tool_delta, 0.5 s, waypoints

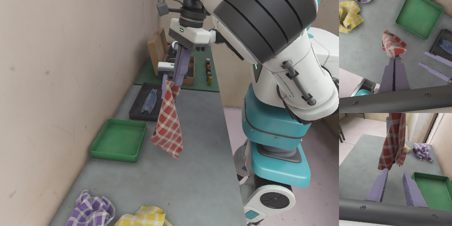R 15 409 671, -9 50 -86, -99 0 11, 37. L 36 266 542, -14 99 2, -47 -8 88, 2. Base. Camera 624, 2 58 81, 100 -4 0

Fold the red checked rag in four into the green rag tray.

R519495554500500500495 L500500500500500500498 B500500500
